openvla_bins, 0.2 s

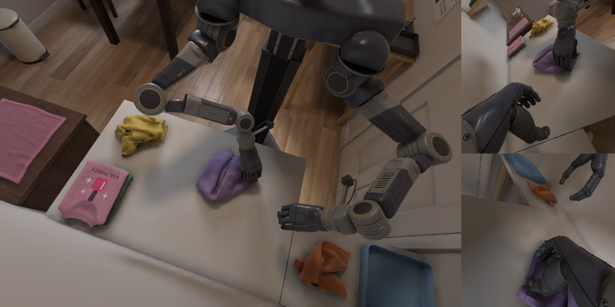R 85 68 876, -6 44 90, 36 85 -39, 45, tips 15 17 124, 21 77 125, 4 77 125, -13 77 122, -27 79 110. L 210 204 687, 1 43 90, 98 19 -10, 55, tips 15 -12 124, 21 -82 125, 4 -82 125, -13 -82 122, -28 -85 109. Base. Camera 1615, 7 -41 -91

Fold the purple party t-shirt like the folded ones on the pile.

128 128 128 128 128 128 93 128 135 127 128 125 128 128 126 128 128 126 128 128 126 128 128 128 128 128 128 128 148 128 128 128 128 128 128 128 128 128 128 128 128 128 128 128 128 128 128
